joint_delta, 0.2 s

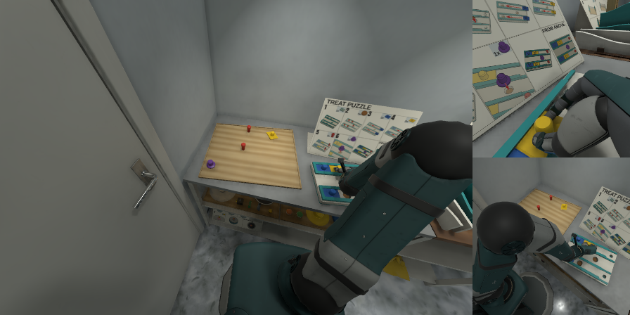R joints 32 27 131 -36 61, 544 -261 50, 71 17 -68, 24 -97 0, 9, tips 15 30 124, 15 65 126, 6 44 70. Torso joints 530. Base. Camera 17 183 678, 64 9 -76, 14 -99 0

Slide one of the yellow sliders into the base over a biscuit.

R498499500502501491t500503499i500496499m500500500 B500500500
